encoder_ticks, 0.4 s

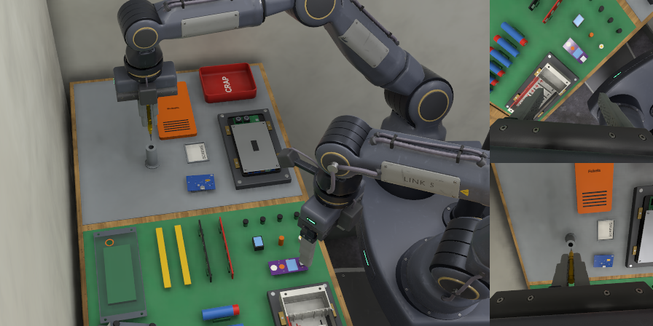R joints -14 50 1 46 -20 90 97, 610 -131 130, -1 0 -100, -99 -16 1, 7. L joints -30 -4 -6 114 -19 79 -14, 310 180 156, 0 0 -100, -68 -73 0, 88. Torso joints 398. Base. Camera 512 827 1069, -7 -67 -74, -100 5 4
1884,2613,2058,2568,1821,3075,3148,7,1709,2004,1978,3345,1829,2944,1888,88,398,0,0,2048

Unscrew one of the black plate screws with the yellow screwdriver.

1845,2510,2030,2773,1836,2983,3324,4,1709,2003,1978,3346,1829,2944,1888,88,398,0,0,2048
